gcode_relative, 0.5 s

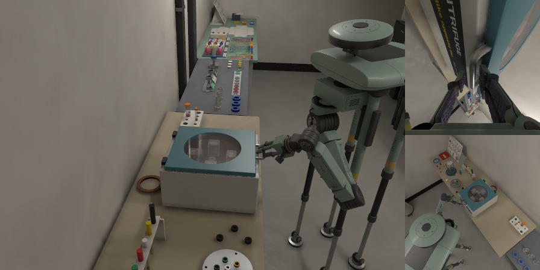R 555 41 213, 30 -73 -61, 62 -33 71, 28. Base. Camera 1242 1084 1036, -31 -80 -52, -93 36 0

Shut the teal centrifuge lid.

G91 G1 X-13.9 Y33.1 Z40.7
